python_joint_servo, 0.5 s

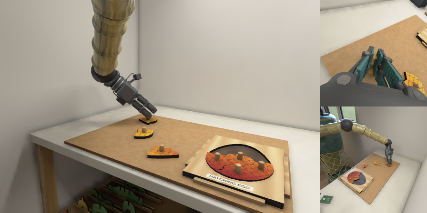R joints 108 -16 38 57 95 77 120, 953 115 53, 45 -59 -67, -79 -61 0, 10. Torso joints 573. Camera 287 -280 256, 86 45 -23, 47 -88 3
arm.servo_j([1.887, -0.280, 0.661, 0.991, 1.656, 1.349, 2.092])
arm.gripper.move(0.010)
torso.move(0.573)

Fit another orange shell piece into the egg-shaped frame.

arm.servo_j([1.974, -0.229, 0.674, 1.127, 1.610, 1.278, 2.074])
arm.gripper.move(0.000)
